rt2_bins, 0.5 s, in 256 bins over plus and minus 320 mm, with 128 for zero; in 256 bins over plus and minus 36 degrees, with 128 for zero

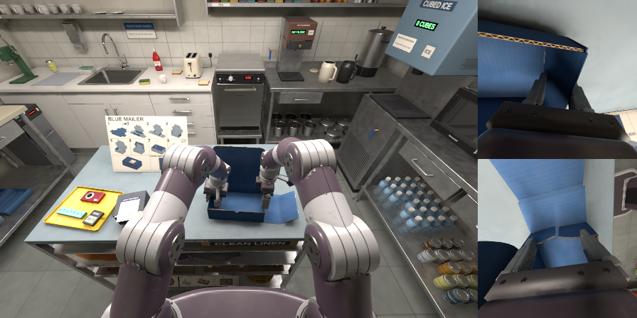R 507 -113 966, 1 0 -100, -99 11 -1, 86. L 520 116 928, 10 20 -97, 7 98 21, 42. Base. Head 0 43. Camera 20 2 1652, 73 0 -69, 0 -100 0

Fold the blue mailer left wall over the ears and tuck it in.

0 128 128 128 128 128 128 21 134 132 127 126 51 112 159 128 128 128 128 128
